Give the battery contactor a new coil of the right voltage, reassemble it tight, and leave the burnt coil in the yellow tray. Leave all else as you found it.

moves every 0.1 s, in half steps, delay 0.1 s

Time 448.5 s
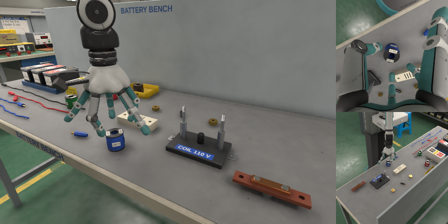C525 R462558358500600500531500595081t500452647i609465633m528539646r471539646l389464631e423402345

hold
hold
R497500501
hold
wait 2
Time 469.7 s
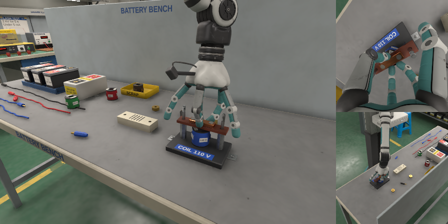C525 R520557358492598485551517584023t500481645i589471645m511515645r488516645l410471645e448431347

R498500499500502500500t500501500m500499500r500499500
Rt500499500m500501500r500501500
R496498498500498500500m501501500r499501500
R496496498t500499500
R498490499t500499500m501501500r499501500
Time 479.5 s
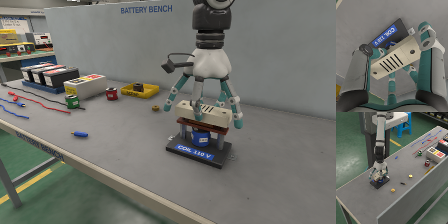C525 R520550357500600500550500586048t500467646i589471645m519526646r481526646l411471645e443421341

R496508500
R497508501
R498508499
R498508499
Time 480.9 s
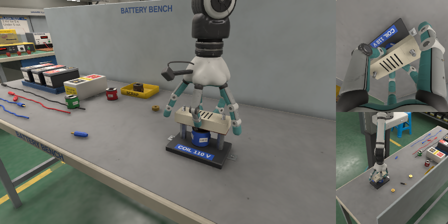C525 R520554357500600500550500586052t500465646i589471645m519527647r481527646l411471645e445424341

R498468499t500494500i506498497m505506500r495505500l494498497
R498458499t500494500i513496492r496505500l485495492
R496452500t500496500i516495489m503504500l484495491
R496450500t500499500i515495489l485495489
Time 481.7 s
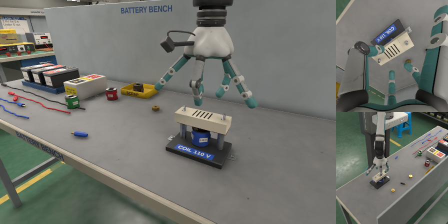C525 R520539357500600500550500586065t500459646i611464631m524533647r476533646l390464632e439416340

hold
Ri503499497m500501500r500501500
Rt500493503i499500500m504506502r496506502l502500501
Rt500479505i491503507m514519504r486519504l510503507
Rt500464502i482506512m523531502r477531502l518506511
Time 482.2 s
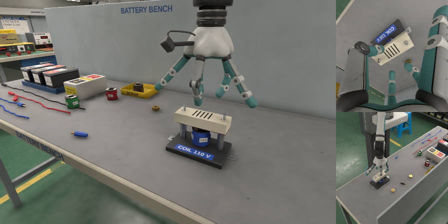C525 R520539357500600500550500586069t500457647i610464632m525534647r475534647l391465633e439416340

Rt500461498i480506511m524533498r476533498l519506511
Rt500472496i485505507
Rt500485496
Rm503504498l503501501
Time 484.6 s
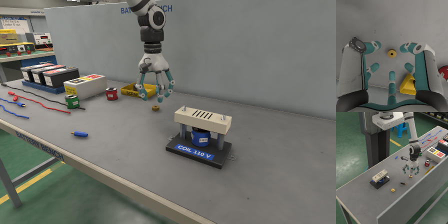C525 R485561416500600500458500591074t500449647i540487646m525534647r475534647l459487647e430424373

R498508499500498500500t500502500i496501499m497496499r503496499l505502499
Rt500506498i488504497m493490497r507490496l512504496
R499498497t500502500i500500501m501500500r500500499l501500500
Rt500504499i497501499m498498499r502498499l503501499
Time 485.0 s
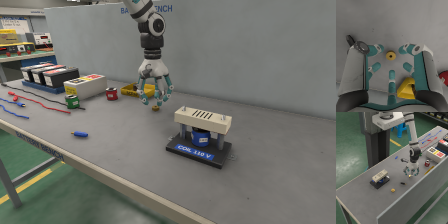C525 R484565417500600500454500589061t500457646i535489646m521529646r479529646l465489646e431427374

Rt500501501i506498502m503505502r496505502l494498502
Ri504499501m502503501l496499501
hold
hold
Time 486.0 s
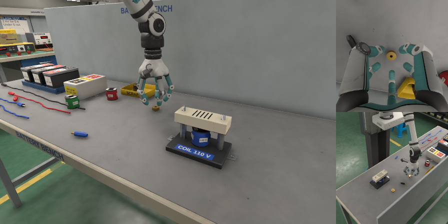C525 R485565417500600500454500589062t500461647i537488647m523532646r477532647l463488646e431427374

R499498497
R501504498t500504500i496501500m498497500r502497500l503501500
R504518500t500507500i493502500m496495500r504495500l506502500
R504528500501498498500t500510500i490503500m494492500r506492500l509503500
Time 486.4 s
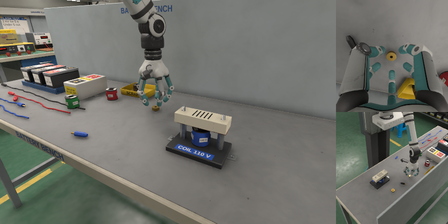C525 R485566417500600500454500589059t500463647i536488647m522530646r477531647l464488646e431427374

R503528499t500510500i489504500m494491500r507491500l511503500
R499524497t500511500i488504500m493490500r507490500l511504500
R498518499t500511500i489504500m493490500r507490500l511504500
R498512499t500505500i494502499m497496500r503495500l505502500
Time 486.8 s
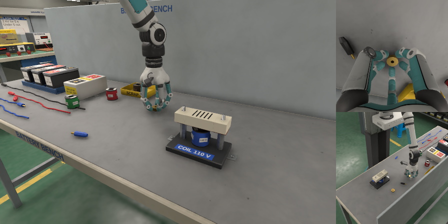C525 R486572417500600500454500589034t500476647i523493647m515520647r485521647l476492647e433431375

Rt500504500i495501499m497496500r503495500l505502500
Rt500503498i494502497m497496497r504495497l505501497
Rt500509495i486505492m492489493r509489492l513504493
Rt500513492i479507487m488484488r513484487l519506488
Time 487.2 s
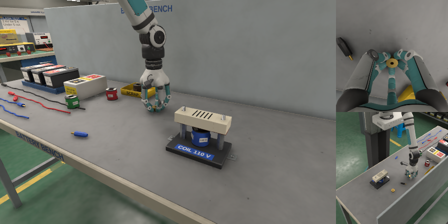C525 R485573417501600500454500589025t500480646i520494647m512517647r487517647l480494647e434432376

R501498498t500513493i479507487m488484489r512484488
Rm488484489l519505489
Rr513485489
hold
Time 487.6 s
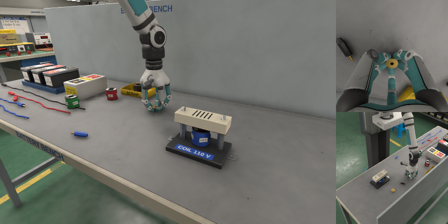C525 R486573417501600500454500589022t500481646i519494646m511516646r487515646l481494646e434433376

R498488499
R499472497500498500500
R504450488500488500500
R509432473500474500500
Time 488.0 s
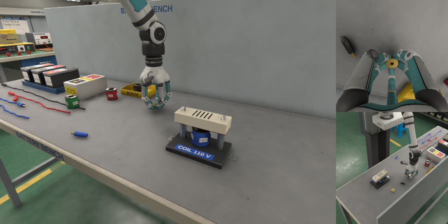C525 R486570417501600500452500588022t500481646i519494646m511516646r488516646l481494646e433431375

R518424453500464500500
R525426434499456502500
R531432422499452502500
R534440412500450500500
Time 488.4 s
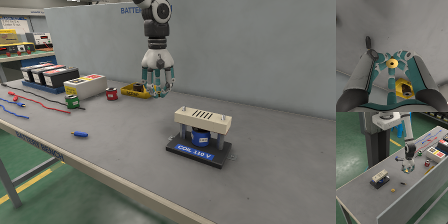C525 R490554405500600500428500570022t500481646i519494646m511516646r488516646l481494646e431420367

R536448408500450500500
R537456407500450500500
R538462405500450500500
R538468400500450500500
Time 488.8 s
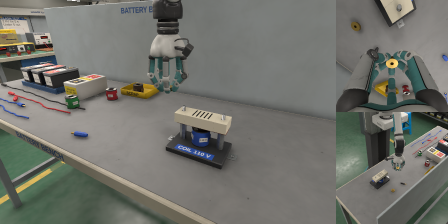C525 R499543385500600501408500538022t500481646i519494646m511516646r488516646l481494646e430412355

R535478406498452499500
R532492415498454499500
R525506439498462499500
R514518464500476500500
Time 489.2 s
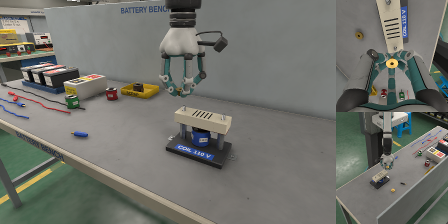C525 R507540366500600501400500503022t500481646i519494646m511516646r488516646l481494646e432410345

R504518484500490500500
R498510495
R498500499498500499500
Rt500513493i479508487r514486489
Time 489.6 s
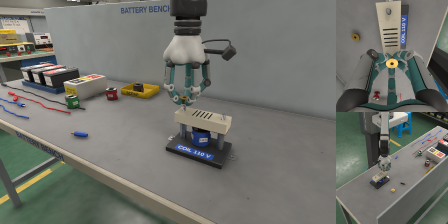C525 R508543363500600501400500496022t500481646i519494646m511516646r488516646l481494646e435412343

hold
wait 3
R496498500
hold
hold
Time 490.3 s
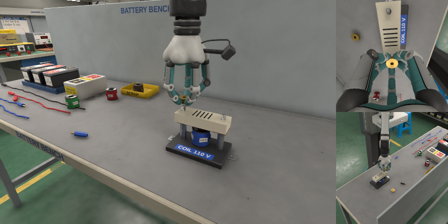C525 R508543363500600500400500496022t500482646i519494646m512516646r488516646l481494646e435412343

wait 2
R498500499l518504490
R497506501
R497508501
R498508499
R498508499
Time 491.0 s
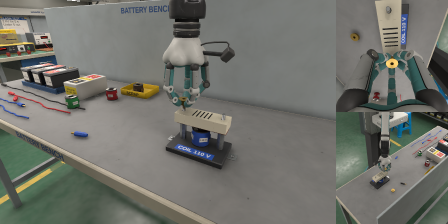C525 R508545363500600500400500496022t500482646i519494646m512516646r488516646l481494646e436413343

R498510499
R498508499
R498504499
hold
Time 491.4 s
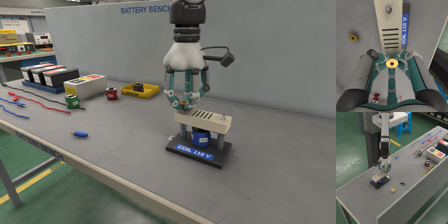C525 R508547363500600500400500496022t500482646i519494646m512516646r488516646l481494646e437414344

hold
hold
R496498498500516500500
R496498498500538500500
R498498499500566500500
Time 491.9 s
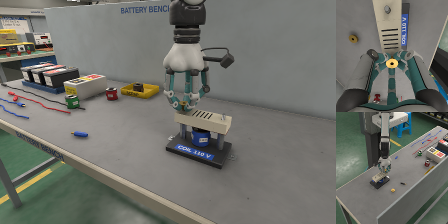C525 R508547363500600500400500501022t500482646i519494646m512515646r488516646l481494646e437414344

R498498499500588500500
R497498501500598500500
R497498501501602498500
R497498501501602498500
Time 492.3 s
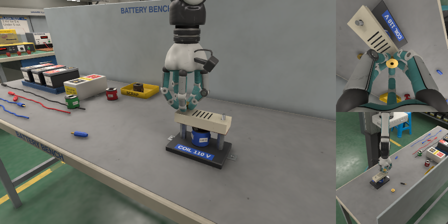C525 R508547363500600500419500558022t500482646i519494646m512515646r488516646l481494646e437414344

R498498499500600500500m488485489l519503490
R498498499500600500500
R498498499500602500500
R498498499500602500500
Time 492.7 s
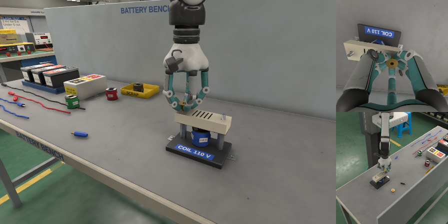C525 R508547363500600500482500598022t500482646i519494646m512515646r488516646l481494646e437414344

R498498499500602500500
R498498499501602498500
R498498499501600498500
R500498500500600500500
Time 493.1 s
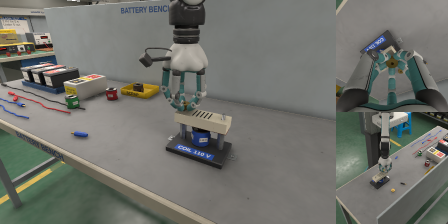C525 R508547363500600500557500582022t500482646i519494646m512515646r488516646l481494646e437414344

R500498500500602500500
R498496499500602500500
R498496499500602500500i478509486r513486490l519502490
R498498499500602500500
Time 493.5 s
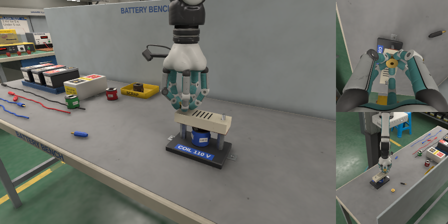C525 R508547363500600500598500520022t500481646i519494646m512515646r488516646l481494646e437414344

R498498499501600498500
R499496497500600500500
R499496497500602500500
R498498499498602499500
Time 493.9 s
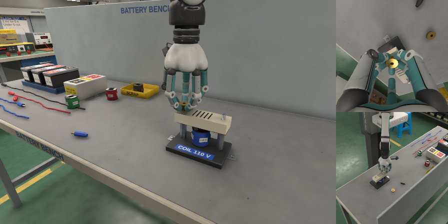C525 R508548363500600500584500446022t500481646i519494646m512515646r488516646l481494646e437414344

R498496499500602500500
R498496499500602500500
R499496497500600500500
R496496498500600500500
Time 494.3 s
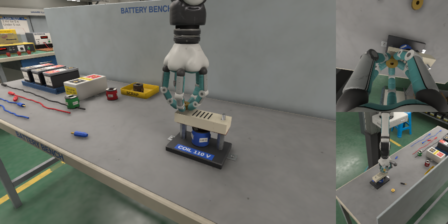C525 R508548363499600500521500402022t500481646i519494646m511516646r488516646l481494646e437414344

R496496498500602500500
R496496498500602500500
R496496498498600499500i478508486l519504489
R496496498498600499500
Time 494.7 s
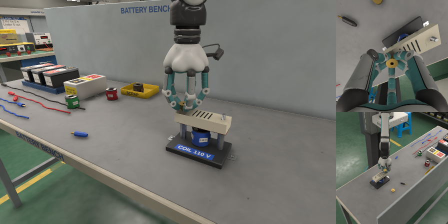C525 R508548363499600501447500415022t500481646i519494646m511516646r488516646l481494646e437414343

R496496498500574500500
R496496498500534500500
hold
hold
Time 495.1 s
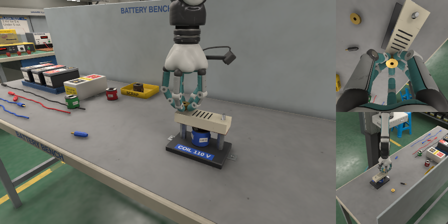C525 R508548363500600500412500453022t500481646i519494646m511515646r488516646l481494646e437414344

R498496499500498500500t500509495i484506491m491490493r510490493l514502493
R498496499500496500500t500503499i495502498m497497498r503497498l504501498
R498496499500494500500t500499500i501500500m501500500r500501500l499500500
R497498501500490500500m501500500
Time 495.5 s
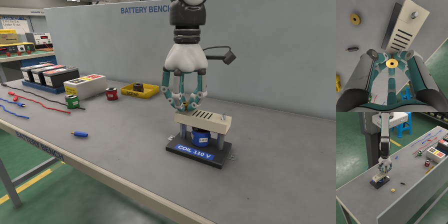C525 R508548363500600500412500453023t500481646i519494646m511516646r487516646l481494646e437414344

R496498500500464500500t500499500m501500500r500501500
R496498498500434500500i500500499m500500499l499500499
R498498499500412500500t500497499i502499499m502502499r499503499l497499499
R498498499500402500500t500493499i507497500m504505500r497506499l493497500
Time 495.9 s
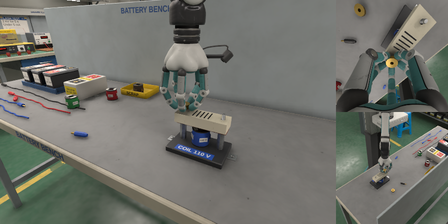C525 R508547363500600500428500430027t500479646i521494647m513517646r486518647l479493646e437414344

R497498501500398500500t500492500m505506501r497505500l494498501
R498498499500398500500t500495501i504498501m503504501l496499501
R498498499500398500500t500499501
R498496499500396500500
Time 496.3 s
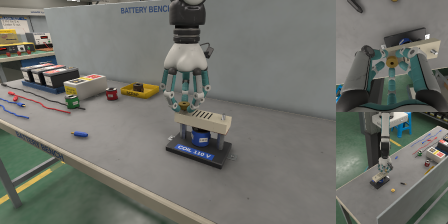C525 R508547363500600500496499400041t500471646i527491646m517523646r483522646l473491646e437414344

R498496499500396500500
R498498499500398500500
R498498499500398500500
R498498499500398500500
